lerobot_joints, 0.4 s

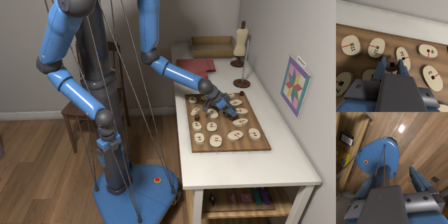R joints 2 -48 108 0 -60 14, 92 -216 812, 0 0 -100, -27 -96 0, 94. L joints 5 -11 86 -30 -37 43, 481 319 856, 61 36 -71, 50 -87 0, 33. Torso joints 832. Base. Camera 758 -839 1683, -41 70 -58, 87 49 -3
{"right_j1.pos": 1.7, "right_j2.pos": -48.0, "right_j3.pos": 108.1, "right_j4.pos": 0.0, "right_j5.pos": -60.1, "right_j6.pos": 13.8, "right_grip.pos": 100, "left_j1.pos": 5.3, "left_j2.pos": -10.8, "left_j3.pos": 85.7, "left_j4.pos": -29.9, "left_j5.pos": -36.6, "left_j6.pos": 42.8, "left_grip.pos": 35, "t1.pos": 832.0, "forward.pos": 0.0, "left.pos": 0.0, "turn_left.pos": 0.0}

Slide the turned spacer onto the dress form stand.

{"right_j1.pos": 1.9, "right_j2.pos": -48.0, "right_j3.pos": 108.1, "right_j4.pos": 0.0, "right_j5.pos": -60.1, "right_j6.pos": 13.6, "right_grip.pos": 100, "left_j1.pos": 5.5, "left_j2.pos": -11.7, "left_j3.pos": 89.1, "left_j4.pos": -28.2, "left_j5.pos": -38.7, "left_j6.pos": 40.6, "left_grip.pos": 29, "t1.pos": 831.9, "forward.pos": 0.0, "left.pos": -0.1, "turn_left.pos": 0.0}
